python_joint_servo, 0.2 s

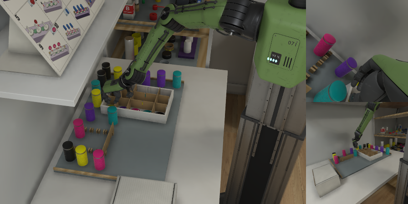R joints -47 57 70 -34 107, 98 -682 126, -16 -15 -98, 33 -94 9, 13, tips 15 32 125, 24 60 125, 6 61 125, -10 40 66. Torso joints 928. Base. Camera 1146 170 1293, -64 -39 -66, -52 85 0
arm.servo_j([-0.822, 0.997, 1.222, -0.601, 1.872])
arm.gripper.move(0.013)
arm.move_thumb(0.015, 0.032, 0.125)
arm.move_index(0.024, 0.060, 0.125)
arm.move_middle(0.006, 0.061, 0.125)
arm.move_ring(-0.010, 0.040, 0.066)
torso.move(0.928)
base.move(0.000, 0.000, 0.000)

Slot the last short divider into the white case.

arm.servo_j([-0.672, 0.940, 1.293, -0.780, 1.711])
arm.move_thumb(0.014, 0.033, 0.125)
